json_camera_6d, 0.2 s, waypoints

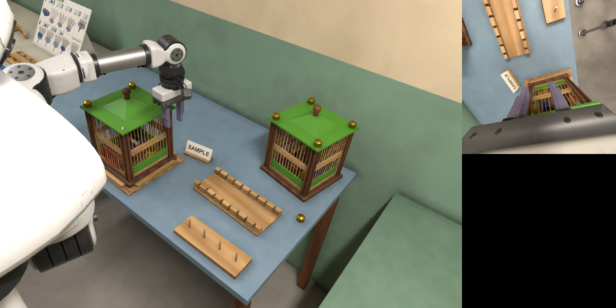R -175 -103 1106, -7 78 63, -67 43 -61, 39. Base. Camera 889, 7 -78 -63
{"arm": {"position": [-0.175, -0.103, 1.106], "rotation": [0.739, 0.463, -0.490, -0.670, 0.429, -0.606], "gripper": 0.039}, "base": [0.000, 0.000, 0.000]}

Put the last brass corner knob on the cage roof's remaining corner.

{"arm": {"position": [-0.126, -0.070, 1.111], "rotation": [0.806, 0.412, -0.424, -0.588, 0.479, -0.652], "gripper": 0.039}, "base": [0.000, 0.000, 0.000]}
